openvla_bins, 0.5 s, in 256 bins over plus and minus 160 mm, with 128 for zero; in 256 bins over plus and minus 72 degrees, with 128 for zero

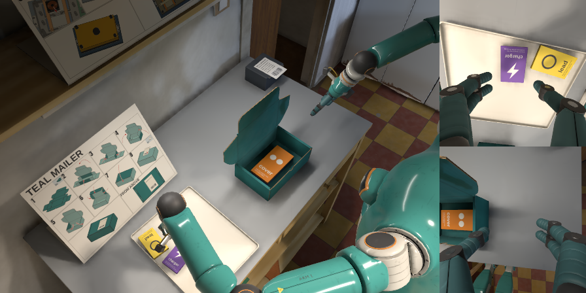R 358 -144 1388, -37 48 79, 62 -50 60, 79, tips 0 -49 145, 12 47 147, -12 47 147. L -117 288 1154, 1 60 80, -81 -46 35, 70, tips 0 44 146, 12 -42 147, -12 -43 147. Base. Camera 2008, -1 -60 -80

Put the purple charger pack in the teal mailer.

128 128 128 128 128 128 161 128 128 128 128 128 128 128 128 128 130 141 148 128 128 128 137 128 127 128 128 129 128 128 129 128 128 128 128
